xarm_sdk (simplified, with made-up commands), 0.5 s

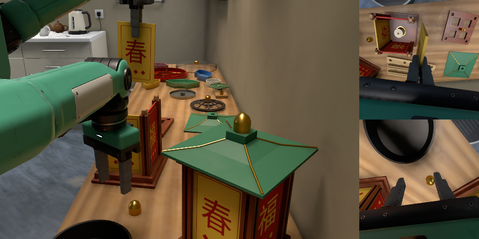R 459 -135 130, 0 1 -100, -77 64 1, 56. L 474 225 377, -6 1 -100, 28 96 0, 3. Base. Camera 582 -688 472, 1 93 -36, 100 -1 0
right.set_servo_cartesian([458.7, -134.9, 129.6, 179.6, 0.3, -129.8])
right.set_gripper_position(430)
left.set_servo_cartesian([473.6, 224.6, 377.2, -179.8, -3.4, 164.0])
left.set_gripper_position(25)
base.move(0.0, 0.0, 0.0)

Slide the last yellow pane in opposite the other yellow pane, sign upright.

right.set_servo_cartesian([459.2, -134.8, 129.6, 179.6, 0.3, -129.8])
left.set_servo_cartesian([457.3, 224.3, 362.3, -180.1, -4.2, 169.5])
left.set_gripper_position(0)
base.move(-0.1, 0.0, 0.0)
